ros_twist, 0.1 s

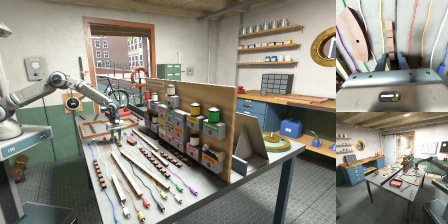R 668 218 885, -1 0 -100, -74 -67 1, 32. Base. Camera 1227 -765 1348, -19 95 -25, 98 20 -2

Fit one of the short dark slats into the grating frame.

twist: {linear: {x: 0.000, y: 0.000, z: 0.000}, angular: {x: 0.00, y: 0.00, z: 0.00}}
gripper: {position: 0.032}
cmd_vel: {linear: {x: 0.000, y: 0.000}, angular: {z: 0.00}}
